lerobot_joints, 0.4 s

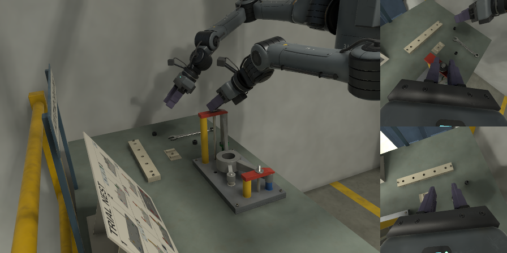R joints 107 76 -125 107 -35 -25 -63, 571 -458 177, 67 -9 -74, -13 -99 0, 38. L joints 81 8 -89 95 -42 -27 -78, 492 -215 227, 38 -65 -66, -86 -51 0, 23. Torso joints 491. Camera 919 677 587, -32 -86 -40, -92 38 -6
{"right_j1.pos": 107.0, "right_j2.pos": 76.4, "right_j3.pos": -125.0, "right_j4.pos": 107.1, "right_j5.pos": -34.7, "right_j6.pos": -24.9, "right_j7.pos": -62.5, "right_grip.pos": 41, "left_j1.pos": 80.9, "left_j2.pos": 7.5, "left_j3.pos": -89.4, "left_j4.pos": 95.2, "left_j5.pos": -42.2, "left_j6.pos": -27.1, "left_j7.pos": -78.0, "left_grip.pos": 25, "t1.pos": 491.3}

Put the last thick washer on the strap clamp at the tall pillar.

{"right_j1.pos": 106.9, "right_j2.pos": 76.5, "right_j3.pos": -125.0, "right_j4.pos": 107.1, "right_j5.pos": -34.7, "right_j6.pos": -24.9, "right_j7.pos": -62.5, "right_grip.pos": 41, "left_j1.pos": 80.4, "left_j2.pos": 7.7, "left_j3.pos": -89.8, "left_j4.pos": 95.2, "left_j5.pos": -41.4, "left_j6.pos": -27.3, "left_j7.pos": -78.5, "left_grip.pos": 0, "t1.pos": 491.2}
